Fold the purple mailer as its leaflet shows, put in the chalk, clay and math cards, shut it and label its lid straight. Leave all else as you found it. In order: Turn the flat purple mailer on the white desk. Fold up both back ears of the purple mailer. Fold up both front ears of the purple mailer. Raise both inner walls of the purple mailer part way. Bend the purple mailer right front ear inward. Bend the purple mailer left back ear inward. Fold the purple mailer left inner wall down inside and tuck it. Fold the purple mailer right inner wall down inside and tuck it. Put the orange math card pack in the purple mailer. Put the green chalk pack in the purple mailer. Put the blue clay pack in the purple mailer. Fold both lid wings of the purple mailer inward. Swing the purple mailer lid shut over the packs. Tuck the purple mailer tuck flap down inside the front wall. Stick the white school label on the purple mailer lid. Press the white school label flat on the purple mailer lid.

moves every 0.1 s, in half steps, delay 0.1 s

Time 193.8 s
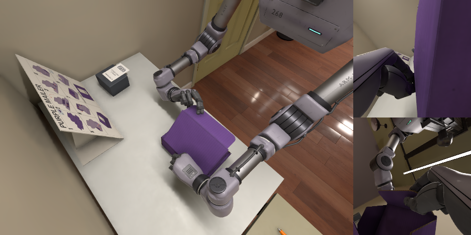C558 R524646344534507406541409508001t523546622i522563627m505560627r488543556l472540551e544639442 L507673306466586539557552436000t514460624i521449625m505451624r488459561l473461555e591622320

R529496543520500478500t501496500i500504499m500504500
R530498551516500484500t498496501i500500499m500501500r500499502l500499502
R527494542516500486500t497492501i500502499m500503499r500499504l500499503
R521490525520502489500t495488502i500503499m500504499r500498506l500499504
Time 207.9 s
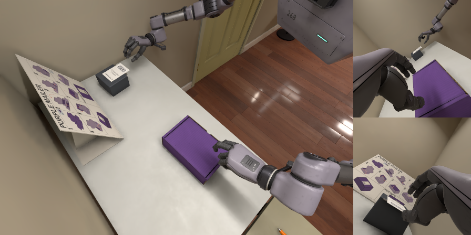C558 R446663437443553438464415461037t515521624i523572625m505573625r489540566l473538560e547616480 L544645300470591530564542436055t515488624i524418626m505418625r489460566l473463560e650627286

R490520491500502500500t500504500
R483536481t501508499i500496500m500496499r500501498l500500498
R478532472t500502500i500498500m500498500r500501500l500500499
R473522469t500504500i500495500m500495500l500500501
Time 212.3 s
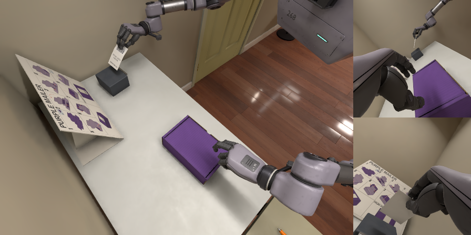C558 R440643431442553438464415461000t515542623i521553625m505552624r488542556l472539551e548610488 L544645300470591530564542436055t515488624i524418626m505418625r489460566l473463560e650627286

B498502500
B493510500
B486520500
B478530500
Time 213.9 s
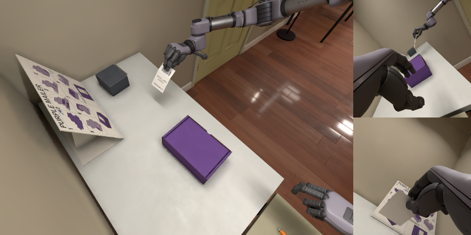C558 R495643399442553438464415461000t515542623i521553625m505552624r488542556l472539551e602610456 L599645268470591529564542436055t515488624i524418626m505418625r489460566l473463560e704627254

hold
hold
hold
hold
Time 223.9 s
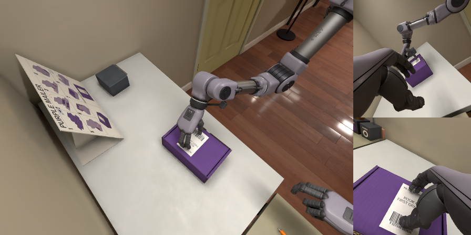C558 R521665324518597481432498427063t514508624i524586626m505587625r489540566l473538559e604630375 L598644269470591529564542436055t515488624i524418626m505418625r489460566l473463560e704627254

R497512499
R503482503495502504500
R506452506491502510500
R510432511484500514500
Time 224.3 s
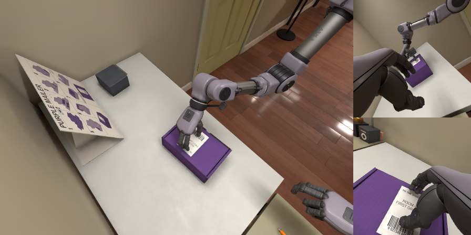C558 R520663323514596477431493428063t514508624i524586626m505586625r489540566l473538559e604630376 L599645269470591530564542436055t515488624i524418626m505418625r489460566l473463560e704627254

R517430518482498517500
R520428523481500519500
R523432524479500518500
R513462514486500509500
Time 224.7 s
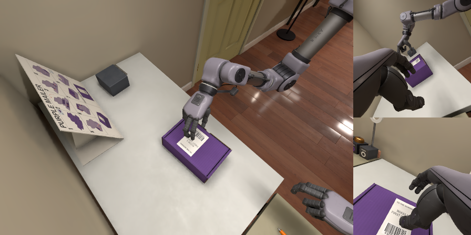C558 R524647327501593464434474430063t515508624i524586626m505586625r489540566l473538559e610634381 L599645269470591530564542436055t515488624i524418626m505418625r489460566l473463560e704627254

R504486505
hold
hold
hold
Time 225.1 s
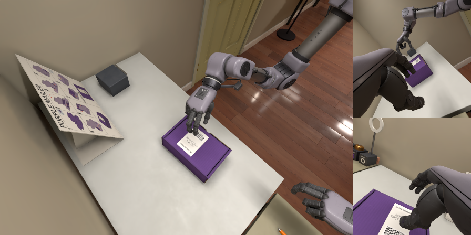C558 R525644328499592460435469431063t515508624i524586626m505586625r489540566l473538559e613636385 L599644269470591529564542436055t515488624i524418626m505418625r489460566l473463560e704627254

hold
R498500501
hold
R499502503
hold
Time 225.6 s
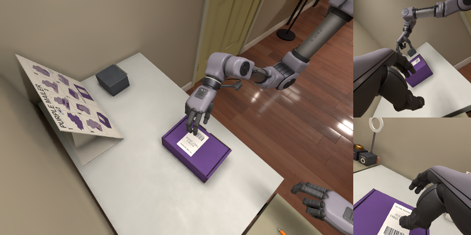C558 R524644328499592461435469431063t515508624i524586626m505586625r489540566l473538559e612636385 L599645269470591529564542436055t515488624i524418626m505418625r489460566l473463560e704627254

R500500500
hold
hold
hold
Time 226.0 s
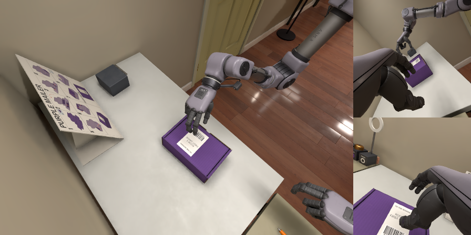C558 R524644328499592461435469431063t515508624i524586626m505586625r489540566l473538559e612636385 L599645269470591529564542436055t515488624i524418626m505418625r489460566l473463560e704627254

hold
hold
hold
hold
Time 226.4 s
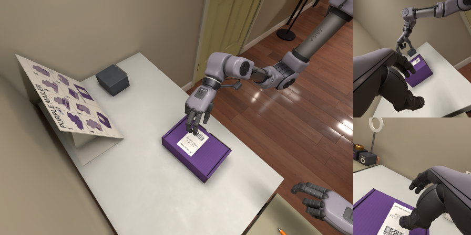C558 R524644328499592461435469431063t515508624i524586626m505586625r489540566l473538559e612636385 L599645269470591529564542436055t515488624i524418626m505418625r489460566l473463560e704627254

done
